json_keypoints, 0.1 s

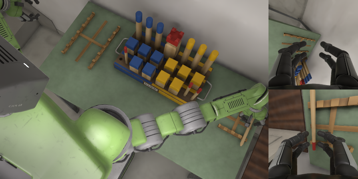R 513 -653 51, -1 -34 -94, 1 94 -34, 22, tips 18 -19 147, 18 19 146, -18 19 147, -18 -19 147. L 413 431 267, 56 -9 -83, 77 42 48, 38, tips 18 27 147, 18 -27 147, -18 -27 147, -18 27 146. Base. Camera 52 -308 1199, 26 17 -95, 50 -87 -2
{"right": {"points": [513.4, -612.4, 164.1, 512.5, -673.2, 58.5, 512.9, -633.6, 44.1], "thumb": [18.1, -19.2, 146.9], "index": [18.4, 19.0, 146.3], "middle": [-18.4, 19.2, 146.7], "ring": [-18.4, -19.4, 147.0]}, "left": {"points": [346.1, 442.1, 366.5, 435.3, 443.2, 281.2, 390.6, 419.1, 253.7], "thumb": [18.5, 26.9, 146.8], "index": [18.4, -26.8, 146.8], "middle": [-18.4, -27.3, 146.9], "ring": [-18.4, 26.5, 146.4]}, "base": [0.0, 0.0, 0.000]}

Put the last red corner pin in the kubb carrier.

{"right": {"points": [514.3, -618.9, 145.8, 513.5, -679.8, 40.2, 513.9, -640.1, 25.8], "thumb": [18.1, -18.9, 146.8], "index": [18.4, 19.1, 146.2], "ring": [-18.4, -19.3, 147.0]}, "left": {"points": [346.4, 442.0, 366.5, 435.5, 443.0, 281.1, 390.8, 418.9, 253.7], "thumb": [18.5, 26.7, 146.9], "index": [18.4, -26.6, 146.9], "middle": [-18.4, -27.5, 146.9]}, "base": [0.0, 0.1, 0.000]}
